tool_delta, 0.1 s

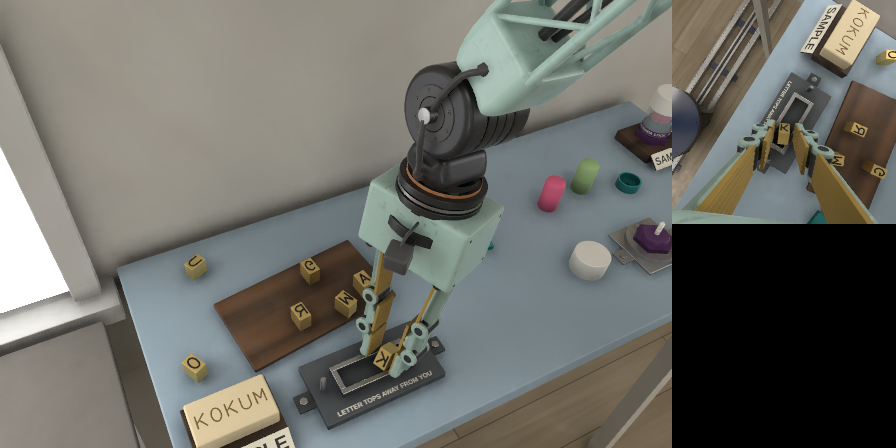R 84 663 412, -13 98 -14, -76 -1 65, 33. Camera 717, 2 73 68, 100 -3 0

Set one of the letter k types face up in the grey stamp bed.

R500500500500500500477
